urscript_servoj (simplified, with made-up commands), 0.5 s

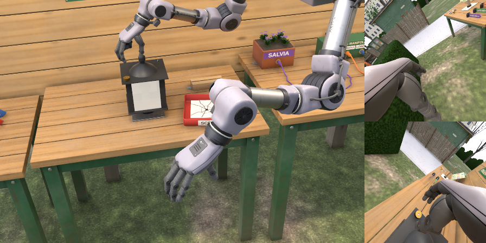R joints 10 19 103 19 -75 2, 531 -364 324, 0 1 -100, 100 4 0, 55, tips 14 13 124, 24 81 125, 5 83 125, -11 40 65, -27 37 59. L joints 23 23 87 24 -73 -1, 592 424 345, 0 0 -100, -100 0 0, 96, tips 15 12 123, 26 -105 124, 5 -106 125, -16 -106 122, -40 -102 103. Torso joints 683. Base. Camera 846 1102 1026, -27 -78 -57, -93 36 -4
right: servoj([0.1718, 0.3316, 1.7910, 0.3363, -1.3008, 0.0344])
right: rq_move(110)
right: set_thumb([0.014, 0.013, 0.124])
right: set_index([0.024, 0.081, 0.125])
right: set_middle([0.005, 0.083, 0.125])
right: set_ring([-0.011, 0.040, 0.065])
right: set_little([-0.027, 0.037, 0.059])
left: servoj([0.3931, 0.4044, 1.5149, 0.4110, -1.2673, -0.0227])
left: rq_move(0)
left: set_thumb([0.015, 0.012, 0.123])
left: set_index([0.026, -0.105, 0.124])
left: set_middle([0.005, -0.106, 0.125])
left: set_ring([-0.016, -0.106, 0.122])
left: set_little([-0.040, -0.102, 0.103])
set_torso([0.683])
set_base([0.000, 0.000, 0.0000])

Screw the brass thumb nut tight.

right: servoj([0.1556, 0.3237, 1.8151, 0.3303, -1.3117, 0.0403])
right: rq_move(69)
right: set_thumb([0.015, 0.005, 0.124])
right: set_index([0.024, 0.089, 0.125])
right: set_middle([0.005, 0.090, 0.125])
left: servoj([0.3929, 0.4042, 1.5154, 0.4102, -1.2671, -0.0226])
set_base([0.000, 0.000, 0.0003])
